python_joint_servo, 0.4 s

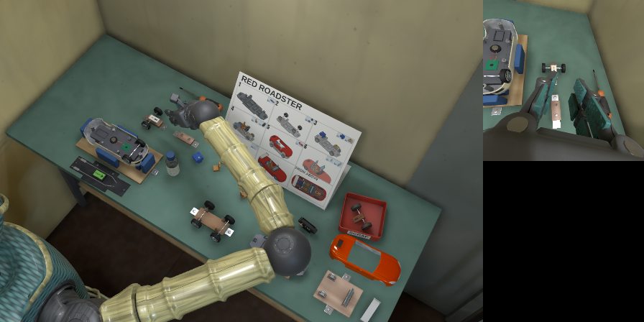R joints 110 47 73 109 111 40 -14, 769 -44 912, 27 64 -72, 92 -38 0, 32. Torso joints 458. Camera -39 -687 2355, 45 22 -87, 47 -88 1
arm.servo_j([1.919, 0.828, 1.269, 1.898, 1.945, 0.701, -0.243])
arm.gripper.move(0.032)
torso.move(0.458)

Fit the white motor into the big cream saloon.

arm.servo_j([1.744, 0.666, 1.393, 1.728, 2.129, 0.804, -0.642])
